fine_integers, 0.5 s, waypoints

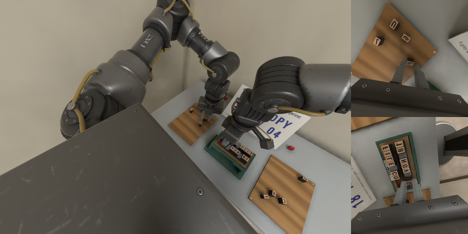R 381 77 121, 0 -1 -100, -100 -7 0, 17. L 457 233 48, 0 0 -100, 52 -85 0, 26. Base. Camera 97 56 550, 38 45 -81, 77 -64 0
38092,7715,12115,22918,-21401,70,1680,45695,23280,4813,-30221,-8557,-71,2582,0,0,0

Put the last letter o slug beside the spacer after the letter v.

38144,7462,10338,22923,-21407,79,0,45704,23289,3435,-30229,-8548,-75,2582,1,0,-1
